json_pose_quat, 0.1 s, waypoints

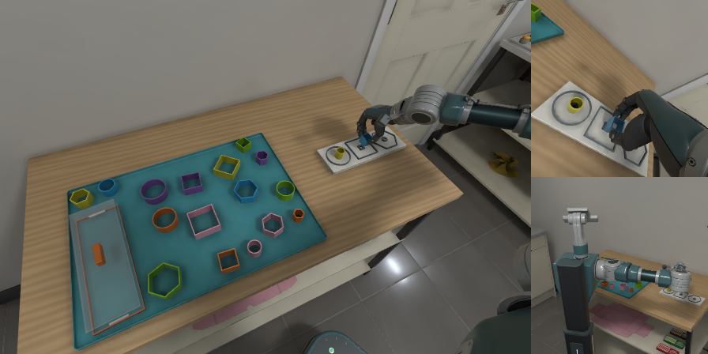R 425 -533 891, 0 -1 -100, 91 -42 0, 23, tips 15 26 124, 24 64 125, 6 64 125, -10 43 56, -22 42 51. Base. Camera 289 151 1493, 36 -47 -80, -77 -64 3
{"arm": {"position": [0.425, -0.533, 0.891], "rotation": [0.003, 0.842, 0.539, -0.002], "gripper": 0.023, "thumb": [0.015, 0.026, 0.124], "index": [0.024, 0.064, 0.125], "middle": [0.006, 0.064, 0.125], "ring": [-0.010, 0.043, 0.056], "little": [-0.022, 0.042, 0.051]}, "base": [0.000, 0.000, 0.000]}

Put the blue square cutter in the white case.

{"arm": {"position": [0.425, -0.533, 0.876], "rotation": [0.005, 0.842, 0.539, -0.002], "gripper": 0.008, "thumb": [0.016, 0.038, 0.121], "index": [0.022, 0.059, 0.123], "middle": [0.006, 0.058, 0.123]}, "base": [0.000, 0.000, -0.001]}
